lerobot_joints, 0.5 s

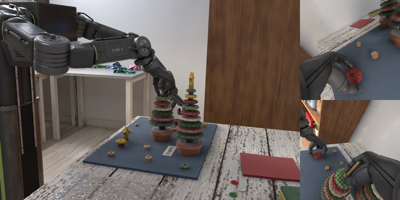R joints 71 33 -78 98 61 -54 42, 552 -7 186, -9 22 -97, 87 50 3, 13, tips 14 26 105, 20 51 105, 5 52 106, -8 36 48, -19 35 43. L joints 68 51 -101 87 63 -21 48, 562 200 30, -6 -33 -94, -98 18 0, 45, tips 13 -9 105, 20 -66 106, 6 -67 106, -8 -34 55, -18 -33 50. Torso joints 747. Base. Camera 843 -1085 409, -29 93 -22, 95 30 1
{"right_j1.pos": 70.8, "right_j2.pos": 32.7, "right_j3.pos": -78.0, "right_j4.pos": 98.2, "right_j5.pos": 60.7, "right_j6.pos": -54.5, "right_j7.pos": 41.7, "right_grip.pos": 16, "right_thumb_x.pos": 13.5, "right_thumb_y.pos": 26.1, "right_thumb_z.pos": 104.9, "right_index_x.pos": 20.1, "right_index_y.pos": 50.9, "right_index_z.pos": 104.8, "right_middle_x.pos": 5.1, "right_middle_y.pos": 52.4, "right_middle_z.pos": 105.6, "right_ring_x.pos": -8.1, "right_ring_y.pos": 35.7, "right_ring_z.pos": 48.4, "right_little_x.pos": -18.6, "right_little_y.pos": 35.2, "right_little_z.pos": 43.2, "left_j1.pos": 67.5, "left_j2.pos": 51.1, "left_j3.pos": -100.9, "left_j4.pos": 87.0, "left_j5.pos": 63.2, "left_j6.pos": -20.6, "left_j7.pos": 47.7, "left_grip.pos": 55, "left_thumb_x.pos": 12.7, "left_thumb_y.pos": -9.4, "left_thumb_z.pos": 104.9, "left_index_x.pos": 20.3, "left_index_y.pos": -66.0, "left_index_z.pos": 105.6, "left_middle_x.pos": 5.6, "left_middle_y.pos": -67.1, "left_middle_z.pos": 105.7, "left_ring_x.pos": -8.0, "left_ring_y.pos": -33.5, "left_ring_z.pos": 55.2, "left_little_x.pos": -17.6, "left_little_y.pos": -32.8, "left_little_z.pos": 49.7, "t1.pos": 746.9, "forward.pos": 0.0, "left.pos": 0.0, "turn_left.pos": 0.0}

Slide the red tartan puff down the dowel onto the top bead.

{"right_j1.pos": 70.8, "right_j2.pos": 32.8, "right_j3.pos": -78.0, "right_j4.pos": 98.3, "right_j5.pos": 60.7, "right_j6.pos": -54.5, "right_j7.pos": 41.8, "right_grip.pos": 33, "right_thumb_x.pos": 12.5, "right_thumb_y.pos": 19.1, "right_thumb_z.pos": 104.9, "right_index_x.pos": 20.1, "right_index_y.pos": 58.9, "right_index_z.pos": 105.9, "right_middle_x.pos": 5.1, "right_middle_y.pos": 59.4, "right_middle_z.pos": 105.6, "right_ring_x.pos": -8.0, "right_ring_y.pos": 33.9, "right_ring_z.pos": 54.1, "right_little_x.pos": -18.5, "right_little_y.pos": 33.7, "right_little_z.pos": 47.1, "left_j1.pos": 67.5, "left_j2.pos": 51.2, "left_j3.pos": -100.9, "left_j4.pos": 87.2, "left_j5.pos": 63.0, "left_j6.pos": -20.6, "left_j7.pos": 47.8, "left_grip.pos": 35, "left_thumb_x.pos": 12.6, "left_thumb_y.pos": -17.2, "left_thumb_z.pos": 103.9, "left_index_x.pos": 19.2, "left_index_y.pos": -59.7, "left_index_z.pos": 104.6, "left_middle_x.pos": 4.7, "left_middle_y.pos": -61.0, "left_middle_z.pos": 104.2, "left_ring_x.pos": -8.1, "left_ring_y.pos": -33.5, "left_ring_z.pos": 52.2, "left_little_x.pos": -17.6, "left_little_y.pos": -32.8, "left_little_z.pos": 47.7, "t1.pos": 746.9, "forward.pos": -0.1, "left.pos": 0.1, "turn_left.pos": 0.0}
